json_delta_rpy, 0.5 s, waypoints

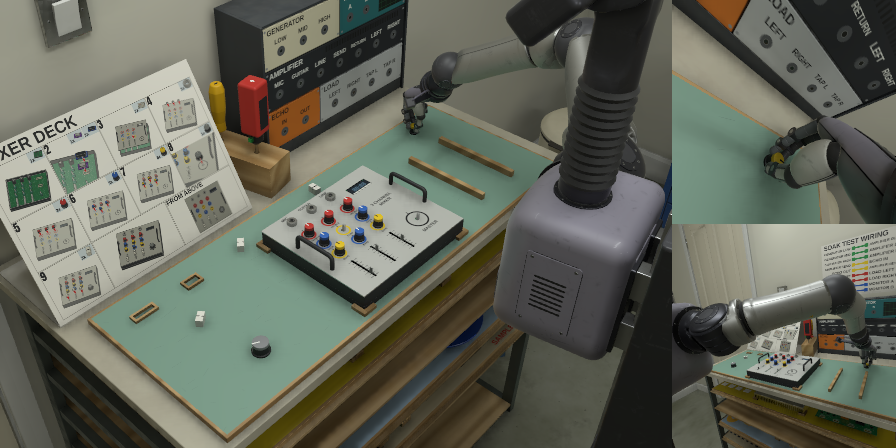R 531 -501 30, 0 0 -100, 85 -53 0, 9, tips 13 28 105, 20 48 106, 5 50 105, -8 34 54. Base. Camera -123 820 970, 42 -65 -64, -84 -54 0

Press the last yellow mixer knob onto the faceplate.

{"arm": {"position": {"x": -0.4, "y": 4.2, "z": 15.1}, "rotation": {"roll": 0.0, "pitch": 0.0, "yaw": 0.5}, "grip": 0.00, "thumb": {"thumb_x": 2.0, "thumb_y": 18.3, "thumb_z": -6.5}, "index": {"index_x": -1.5, "index_y": -9.9, "index_z": -3.9}, "middle": {"middle_x": -0.1, "middle_y": -9.0, "middle_z": -4.0}, "ring": {"ring_x": 0.0, "ring_y": 0.0, "ring_z": -4.0}}, "base": {"forward": 0.1, "left": 0.1, "turn_left": 0.0}}
